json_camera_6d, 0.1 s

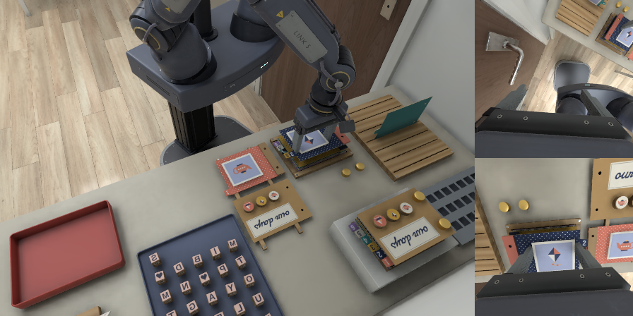R 189 -43 780, -1 59 81, -91 34 -26, 83. L 299 -527 774, -1 59 81, -70 57 -43, 110. Base. Camera 668, 1 -59 -81
{"right": {"position": [0.189, -0.043, 0.780], "rotation": [0.422, 0.734, -0.532, -0.906, 0.336, -0.256], "gripper": 0.083}, "left": {"position": [0.299, -0.527, 0.774], "rotation": [0.713, 0.570, -0.409, -0.701, 0.572, -0.425], "gripper": 0.110}, "base": [0.000, 0.000, 0.000]}

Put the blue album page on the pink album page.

{"right": {"position": [0.176, -0.046, 0.766], "rotation": [0.422, 0.734, -0.532, -0.907, 0.336, -0.256], "gripper": 0.073}, "left": {"position": [0.299, -0.527, 0.774], "rotation": [0.713, 0.569, -0.410, -0.701, 0.573, -0.425], "gripper": 0.110}, "base": [0.000, 0.000, 0.000]}
